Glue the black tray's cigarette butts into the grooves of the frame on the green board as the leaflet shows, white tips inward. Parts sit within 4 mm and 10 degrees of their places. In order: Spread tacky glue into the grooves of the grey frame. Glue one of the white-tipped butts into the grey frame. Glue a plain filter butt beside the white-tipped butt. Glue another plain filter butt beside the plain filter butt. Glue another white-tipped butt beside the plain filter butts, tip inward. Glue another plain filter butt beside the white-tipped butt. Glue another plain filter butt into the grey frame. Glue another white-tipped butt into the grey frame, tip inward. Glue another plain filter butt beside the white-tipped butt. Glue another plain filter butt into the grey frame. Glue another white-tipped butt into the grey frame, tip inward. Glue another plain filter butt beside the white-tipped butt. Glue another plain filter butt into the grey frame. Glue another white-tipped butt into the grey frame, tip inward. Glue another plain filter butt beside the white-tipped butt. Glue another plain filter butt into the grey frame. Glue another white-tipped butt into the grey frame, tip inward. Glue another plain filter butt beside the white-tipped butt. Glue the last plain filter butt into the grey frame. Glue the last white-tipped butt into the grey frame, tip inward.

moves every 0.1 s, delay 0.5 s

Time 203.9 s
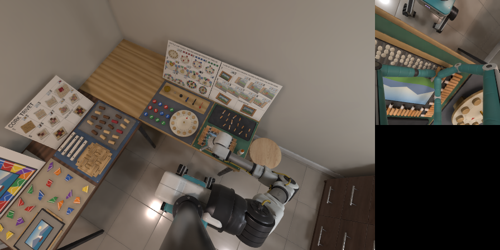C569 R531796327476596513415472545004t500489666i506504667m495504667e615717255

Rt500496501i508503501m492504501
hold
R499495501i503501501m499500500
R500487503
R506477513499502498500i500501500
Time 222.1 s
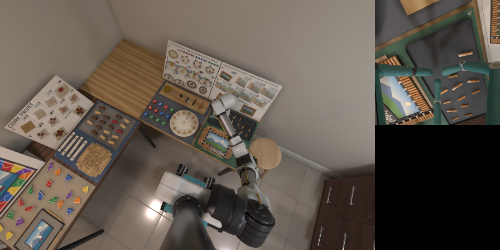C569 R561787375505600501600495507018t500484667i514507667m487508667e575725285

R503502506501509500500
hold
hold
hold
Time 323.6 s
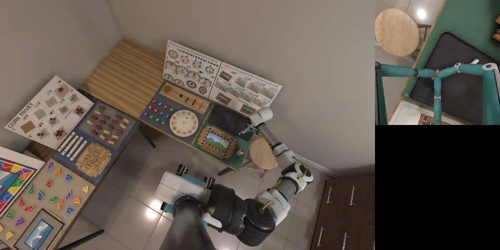C569 R610797355500600500413500549004t500489666i505504667m494504667e622701267

R499495499
hold
hold
hold
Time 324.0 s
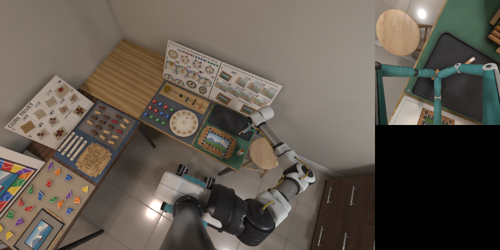C569 R610793355500600500413500549004t500489667i505504667m494504667e624699266

R493495495
R486491490
R472486482501500501500
R459483474501499502500
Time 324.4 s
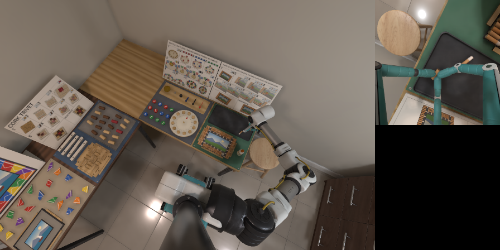C569 R611792355500600500413500549004t500489667i505504667m494504667e624698266

R446484468502499503500e509500478
R437487465502499504500
R433491462501499504500
R431494460501499504500
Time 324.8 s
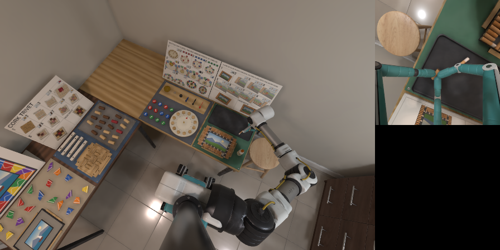C569 R608790353500600500413500549004t500489667i505504667m494504667e625698265

R433496457501499504500
R435497455502500505500
R441500453502499505500
R449504453502499504500
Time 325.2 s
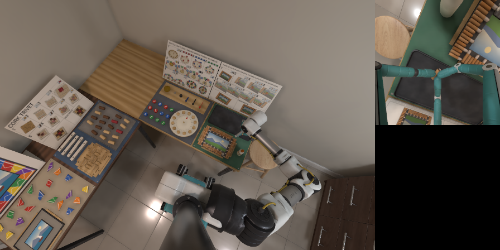C569 R591786343497600502413496549004t500489667i505504667m494504667e627699259

R462511456502499504500
R476517461
R488522469
R496523478
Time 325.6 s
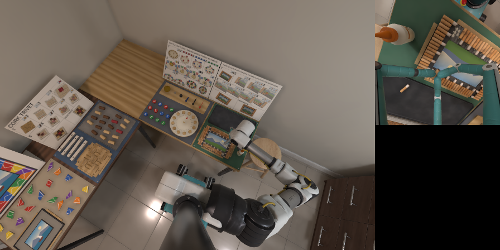C569 R569785329493600504413492548004t500489667i505504667m494504667e627703253

R499520487500500501500
R500515493
hold
R499503499
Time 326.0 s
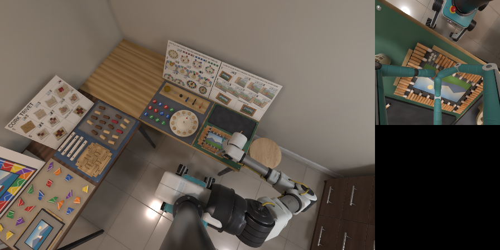C569 R557789316489599506413487547004t500489667i505504667m494504667e626708245

hold
hold
hold
Rt500503499i497497498m503498498
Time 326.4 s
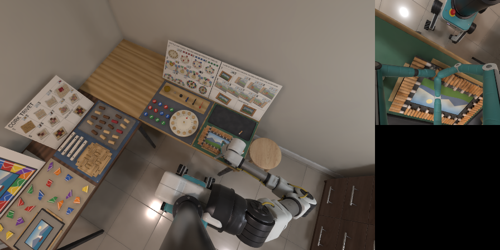C569 R557795311488599506413486547004t500489667i505504667m494504667e626709240

Rt500500499i502500499m499500499
Rt500497500i506503500m494503500
Rt500496500i508504500m493504500
Rt500496501i507503501m493503501
Rt500498501
R499495500500501500500i501500500m499500500
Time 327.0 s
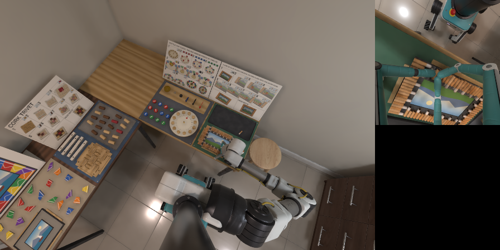C569 R557796311488599506413486547004t500489667i505504667m494504667e625710240

R501487501500504500500
R505479505500516499500t500501500
R511473511499532499500
R516474518498549499500e499501500
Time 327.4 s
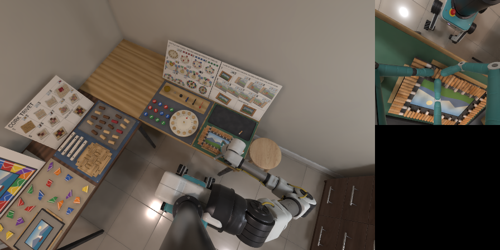C569 R557796311488599506413486547017t500485667i513508667m488507667e625710240

R521480523498560499500
R523487525497566499500
R523493525497569499500
R523496526497570500500
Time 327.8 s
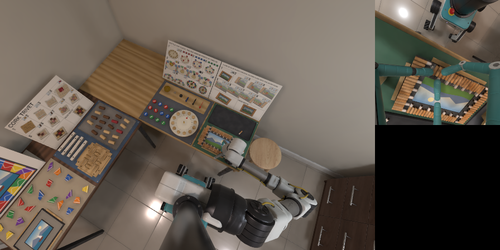C569 R558793312488599507415486552019t500484668i514508667m486508667e626709240

R524498527497570500500
R525500527497570500500e479519512
R525500527498570500500e478519514
R525501527498570501500e477519515
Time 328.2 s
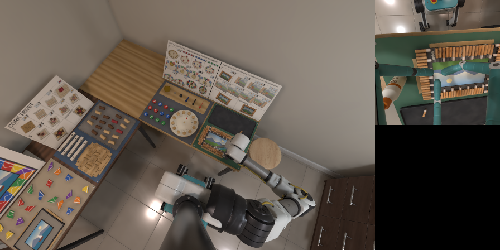C569 R565786319495599510461489591018t500485668i514508667m486508667e624711240

R525501527499570501500e475519515
R525502527499570502500
R525503526499570502500
R525505525499569502500
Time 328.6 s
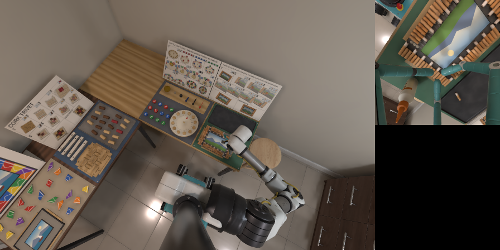C569 R573785328501600507538493592018t500485668i514508667m486508667e617718244

R525507525500567502500e472514518
R522509523500561501500e475511517
R519511520500553501500
R515510515501541500500
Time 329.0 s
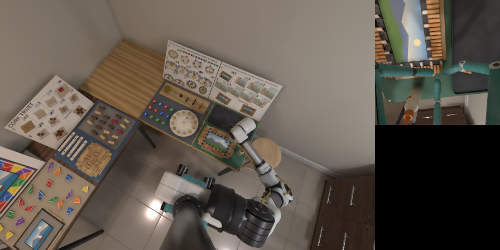C569 R582786337503600503593496536018t500485668i514508667m486508667e609725249

R510509511501530500500
R506506506501518499500
hold
R501500501501504499500
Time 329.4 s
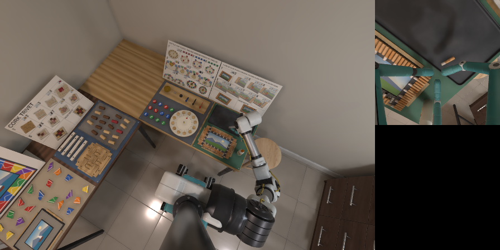C569 R590788344501600500595499469018t500485668i514508667m486508667e599730255

hold
R499499500500500500500
hold
hold
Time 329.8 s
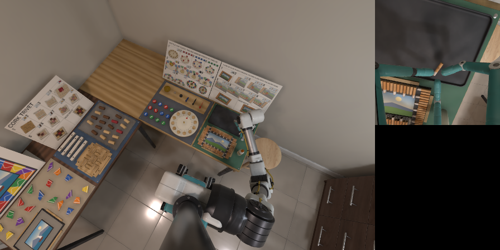C569 R595792349499600500570500428018t500485668i514508667m486508667e594732259

R499503498500500500500
R499507497
R499511496
R499512497
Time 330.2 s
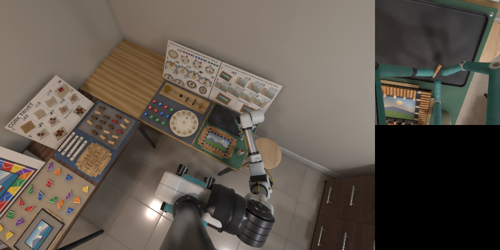C569 R596792350500600500567500426018t500485668i514508667m486508667e593732259

R499510499
R499507500
hold
hold
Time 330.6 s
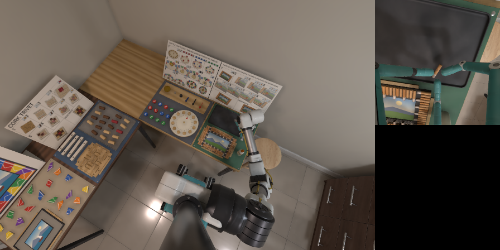C569 R596793350500600500567500426018t500485668i514508667m486508667e593732259

hold
hold
Rt500505500i496498500m504498500
hold
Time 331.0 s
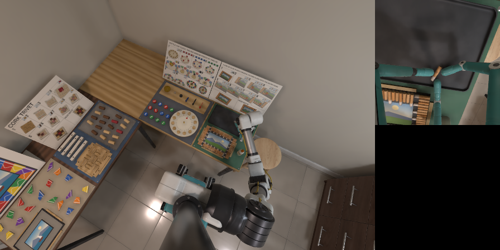C569 R596797349500600500567500426018t500485668i514508667m486508667e592733258

Rt500505500i496498500m504498500
Rt500502500i496497500m504498500
Rt500500499i496497500m504497500
Ri496497500m504497500
Ri495497499m505497499
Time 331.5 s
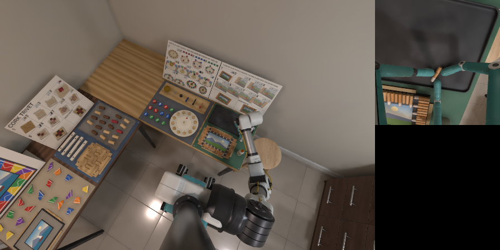C569 R596798349500600500567500426014t500488668i512507667m488507667e592733258

Ri495497499m505497499
Rt500502499i498498498m502498498
Rt500504497i496497496m504497496
R499497500
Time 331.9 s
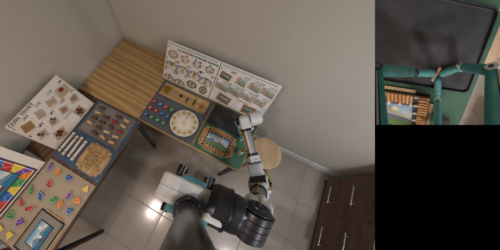C569 R596798349500600500567500426007t500489668i508505668m492505668e592733258

R499493500t500505498i495497497
R499489500t500504499
R499487499
R499487499e505496501
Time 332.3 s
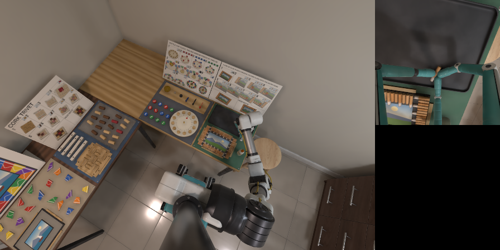C569 R596798349500600500567500426004t500488667i506504668m495504668e592733258

R499487500e505496501
R499489500e504497502
Re503499501
R498496499
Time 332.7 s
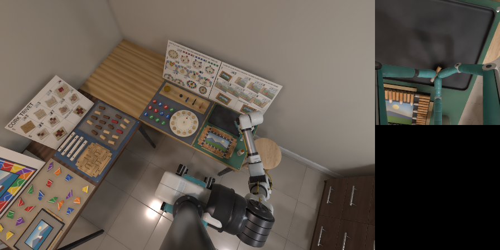C569 R596796349500600500567500426003t500490666i505504668m495504667e592733258

hold
hold
hold
R497496497500494500500
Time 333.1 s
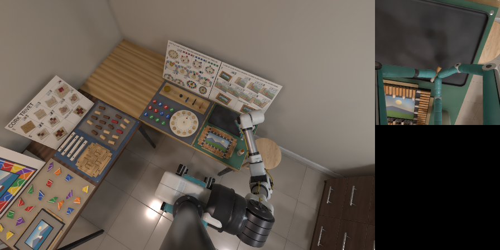C569 R596792349500600500567500426003t500490666i505504668m495504667e593732258

R493492494500485499500
R488488488500470499500
R483486482500456499500
R478486478499444498500e528487483
R476488475499437498500e532484482
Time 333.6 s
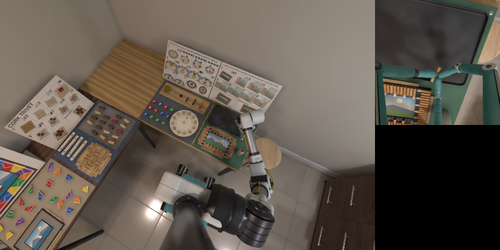C569 R596792349500600500568500426003t500490666i505504668m495504667e594732258

R475491474499434498500e533482482
R475493473500433499500e531482482
R475495474500432499500e530481482
R475495474500432499500e528480483
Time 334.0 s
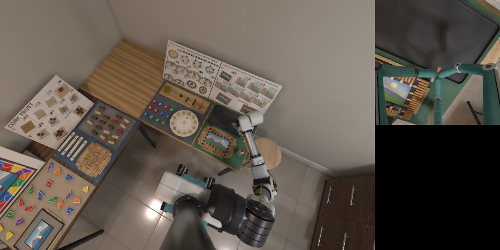C569 R592788345501600500589499455003t500490666i505504668m495504667e597731255

R474497473501432499500e527479485
R474497473501433499500e526479485
R475498473501432500500
R476498473501432500500
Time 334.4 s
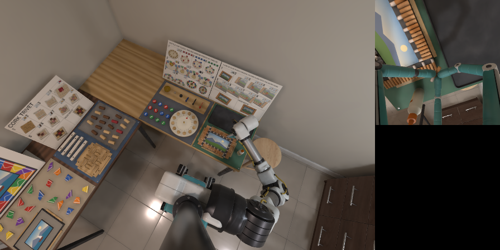C569 R584785337503600502596496528003t500490666i505504668m495504667e607726250

R476500473501432500500
R476500474502433500500
R477502476502436501500
R478505477501440501500
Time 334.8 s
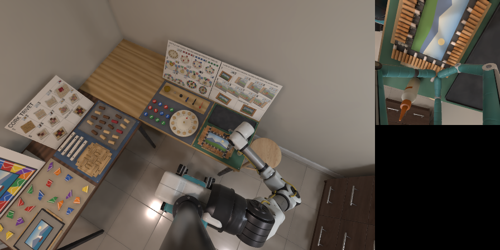C569 R576784329503600506549494587003t500490666i505504668m495504667e616719245

R480510480501446501500
R482516482501453501500
R486520486501463501500
R490523489501472501500
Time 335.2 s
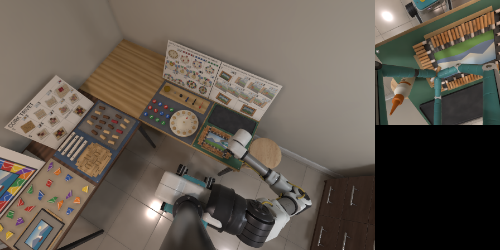C569 R568785320498600508474492596003t500490666i505504668m495504667e623713242

R494520493500483501500
R496515496500491500500
R497508498
hold
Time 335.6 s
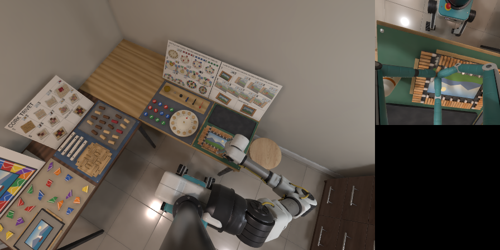C569 R562788314492600506424490564003t500490666i505504668m495504667e626709241

hold
hold
R499499500
hold
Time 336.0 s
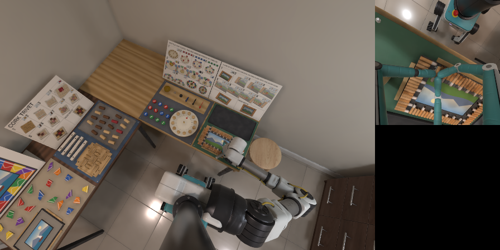C569 R560795312491599505413489547003t500490666i505504668m495504667e625710240

hold
Ri496497497
Rt500501500i499499498m501498498
Rt500496501i505502499m495502499
Rt500494501i509504500m491504500
Rt500494501i509504501m490504501
Rm494503501
Ri502501500m498501500
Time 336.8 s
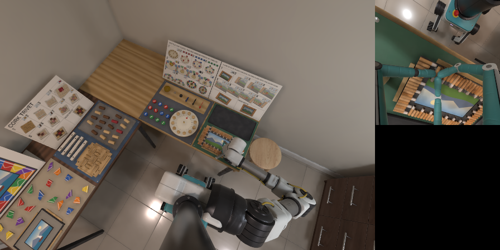C569 R560796312491599505412490547003t500490666i505504668m495504667e625710240

hold
R499498500
R499493500
R498485500e506491502
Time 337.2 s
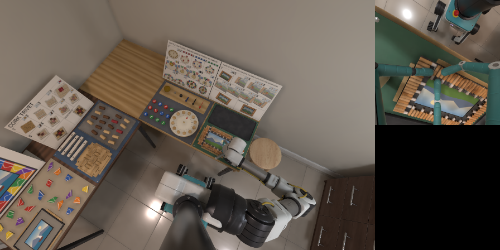C569 R560796312491599505412490547020t500483667i514508668m486508668e625710240

R496471501
R494458504
R493448515499500498500
R493445527498500497500
R494448538497500495500
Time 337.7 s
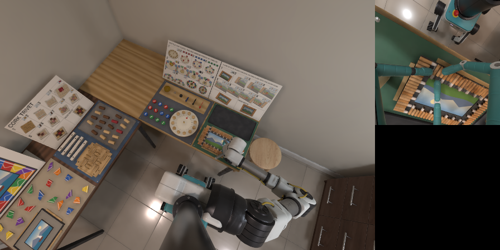C569 R560795312491599505412490547022t500483668i515508668m485509667e625710240

R495453542497499495500
R496461539497499495500
R497468533497500495500
R498477524498500496500
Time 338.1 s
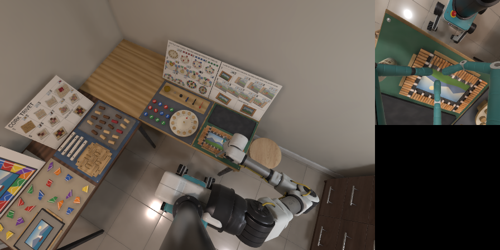C569 R558781315492600505412490547022t500483668i515508668m485509667e627706244

R498484517
R498490509
hold
hold
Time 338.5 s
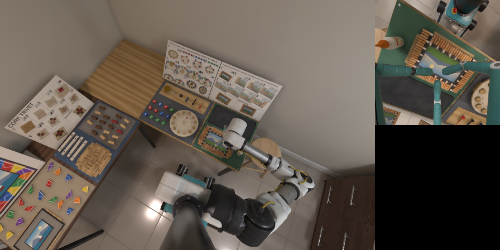C569 R558767327497600502412496547022t500483668i515508668m485509667e624704260

R499499500
hold
hold
hold
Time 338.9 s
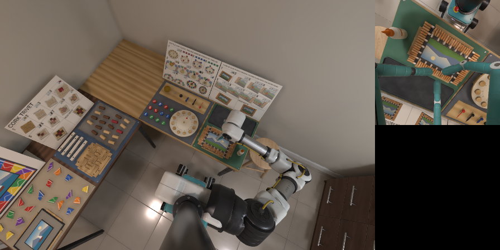C569 R558762332500600500412500547022t500483668i515508668m485509667e622701268

hold
hold
hold
hold
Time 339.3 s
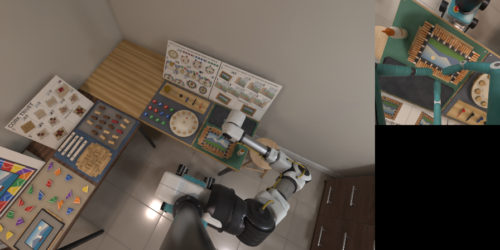C569 R558762333500600500412500547022t500483668i515508668m485509667e622701268

hold
hold
hold
hold
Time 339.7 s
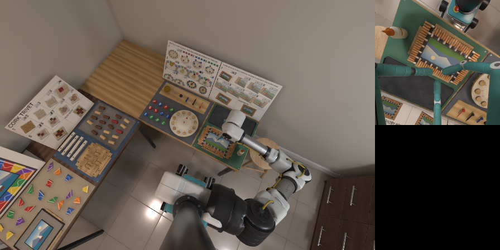C569 R558762333500600500412500547022t500483668i515508668m485509667e622701268

done
